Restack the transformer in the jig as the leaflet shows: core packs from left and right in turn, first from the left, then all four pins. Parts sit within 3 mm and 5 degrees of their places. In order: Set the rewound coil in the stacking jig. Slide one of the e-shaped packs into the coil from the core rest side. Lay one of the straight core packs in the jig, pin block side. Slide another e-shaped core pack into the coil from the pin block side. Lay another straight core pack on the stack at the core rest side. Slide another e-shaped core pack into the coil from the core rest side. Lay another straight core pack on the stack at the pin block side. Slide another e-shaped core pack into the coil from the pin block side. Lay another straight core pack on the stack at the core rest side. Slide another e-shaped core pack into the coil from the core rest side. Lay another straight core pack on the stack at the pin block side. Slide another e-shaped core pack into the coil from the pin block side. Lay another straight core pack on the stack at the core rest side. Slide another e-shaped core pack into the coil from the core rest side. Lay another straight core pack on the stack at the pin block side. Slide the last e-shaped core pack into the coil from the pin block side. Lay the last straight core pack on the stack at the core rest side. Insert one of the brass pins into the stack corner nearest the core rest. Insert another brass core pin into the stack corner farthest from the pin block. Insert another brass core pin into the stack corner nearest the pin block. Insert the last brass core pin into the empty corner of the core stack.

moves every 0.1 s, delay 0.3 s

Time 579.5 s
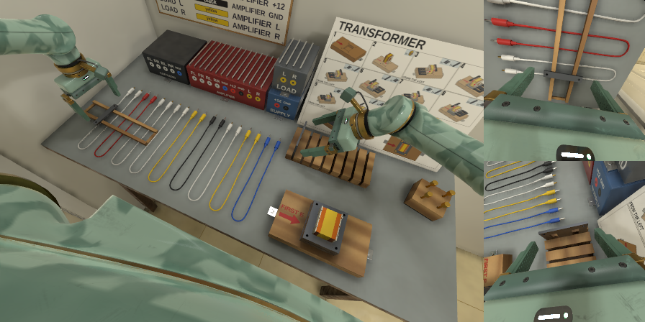C560 R543629347435570529541501591110e597568263 L387633378499600498451498413110e388542316 E525560

hold
hold
L500500499
hold
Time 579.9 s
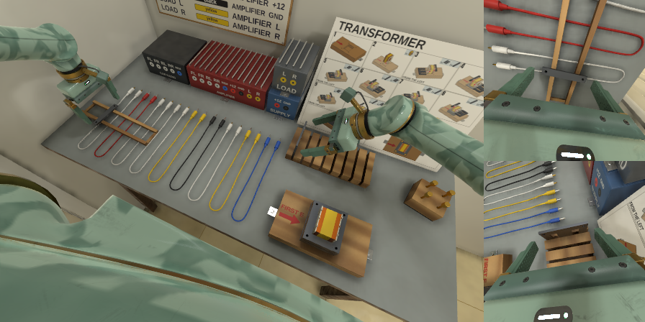C560 R543629347435570529541501591110e597568263 L385636378500600499452499412110e390544317 E525560

hold
hold
R498503501
R496507502
R493511502
